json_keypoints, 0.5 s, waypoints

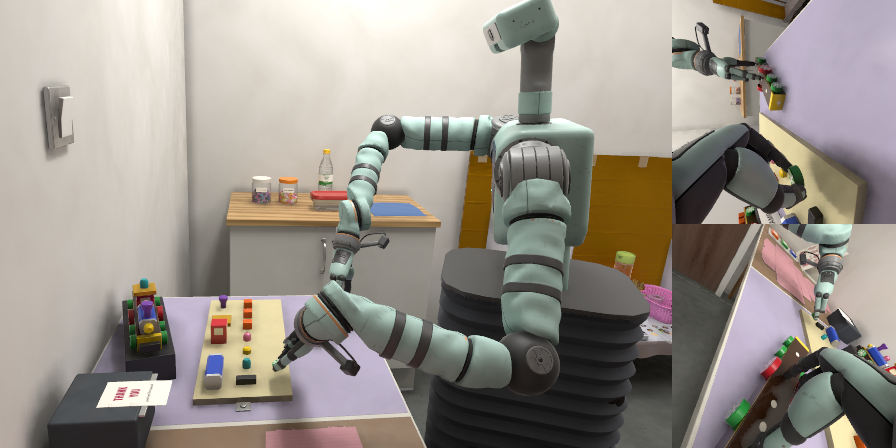R 392 112 38, 0 0 -100, 12 99 0, 58, tips 13 -11 103, 13 82 105, 6 36 62. L 419 404 46, 61 9 -79, -14 99 1, 9, tips 13 -23 105, 13 -53 105, 6 -36 55. Base. Camera 145 1145 517, 24 -93 -27, -96 -26 5
{"right": {"points": [391.6, 111.6, 158.2, 387.0, 73.5, 38.1, 396.6, 150.5, 38.3], "thumb": [12.6, -11.0, 103.0], "index": [13.1, 82.0, 105.5], "middle": [5.6, 36.2, 62.1]}, "left": {"points": [345.8, 392.8, 140.4, 417.0, 418.5, 46.1, 421.2, 389.4, 45.9], "thumb": [12.7, -22.9, 104.6], "index": [13.1, -53.3, 105.4], "middle": [5.6, -36.5, 54.6]}, "base": [0.0, 0.0, 0.000]}

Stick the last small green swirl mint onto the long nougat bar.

{"right": {"points": [391.2, 112.9, 151.7, 386.3, 73.6, 32.5, 395.5, 146.7, 30.9], "thumb": [12.6, -11.2, 103.3], "index": [14.1, 74.2, 106.8], "middle": [5.6, 37.0, 61.4]}, "left": {"points": [396.6, 343.5, 162.3, 432.3, 364.2, 49.1, 434.2, 344.3, 47.9], "thumb": [12.9, -30.3, 103.0], "index": [14.0, -46.3, 103.5], "middle": [5.5, -36.5, 54.5]}, "base": [0.1, -0.1, 0.000]}
